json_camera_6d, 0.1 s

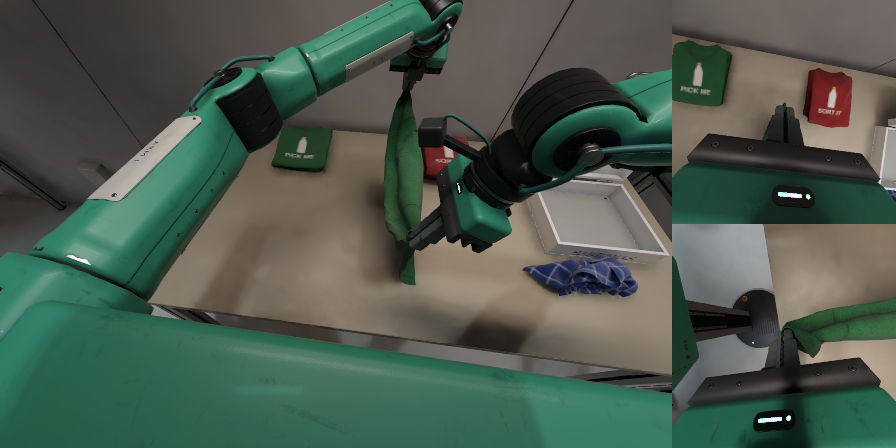R 123 23 388, -38 53 76, 12 -78 61, 2. L 181 -350 656, 6 9 99, 99 11 -7, 3. Base. Head 8 55. Camera 1474, 0 -57 -82
{"right": {"position": [0.123, 0.023, 0.388], "rotation": [-0.916, -0.323, -0.237, 0.119, -0.784, 0.610], "gripper": 0.002}, "left": {"position": [0.181, -0.350, 0.656], "rotation": [0.117, -0.990, 0.079, 0.991, 0.111, -0.074], "gripper": 0.003}, "base": [0.000, 0.000, 0.000], "head": [0.139, 0.960]}

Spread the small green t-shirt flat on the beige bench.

{"right": {"position": [0.105, 0.029, 0.399], "rotation": [-0.921, -0.316, -0.227, 0.119, -0.784, 0.610], "gripper": 0.001}, "left": {"position": [0.162, -0.347, 0.666], "rotation": [0.118, -0.989, 0.093, 0.991, 0.111, -0.073], "gripper": 0.000}, "base": [0.000, 0.000, 0.000], "head": [0.138, 0.960]}
